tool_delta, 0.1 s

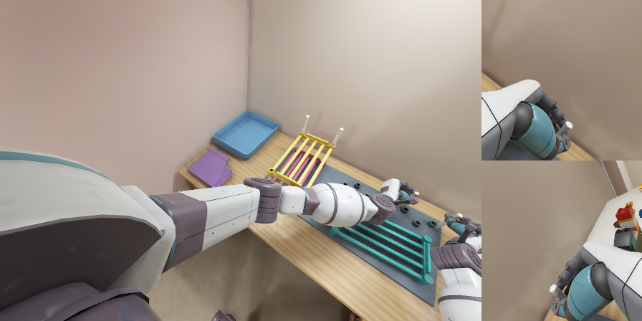R 815 659 280, 34 41 85, 93 1 -37, 12, tips 21 39 153, 30 71 155, 6 73 154. L 709 659 379, 92 38 -12, -13 0 -99, 9, tips 21 -45 153, 30 -74 154, 6 -75 154. Base. Camera 759, 0 75 66, 100 0 0

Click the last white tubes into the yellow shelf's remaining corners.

R507500497500500500488t502520494i499490496m500494498 L510500496500500500491t502480493i499514495m500507497
